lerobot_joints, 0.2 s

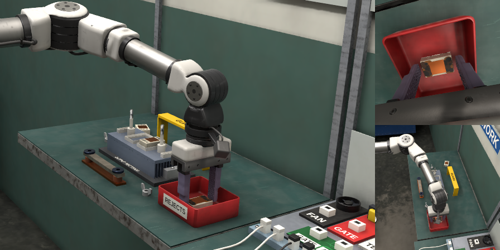R joints -9 96 103 81 82 78 14, 751 -298 806, 0 1 -100, -100 -9 0, 62. Torso joints 591. Camera 132 -1244 1310, 50 81 -30, 86 -51 5
{"j1.pos": -8.9, "j2.pos": 95.8, "j3.pos": 103.2, "j4.pos": 80.9, "j5.pos": 82.1, "j6.pos": 78.3, "j7.pos": 14.3, "grip.pos": 56, "t1.pos": 590.9}

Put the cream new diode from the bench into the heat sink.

{"j1.pos": -9.4, "j2.pos": 98.0, "j3.pos": 101.5, "j4.pos": 81.4, "j5.pos": 80.4, "j6.pos": 80.2, "j7.pos": 14.4, "grip.pos": 56, "t1.pos": 591.0}
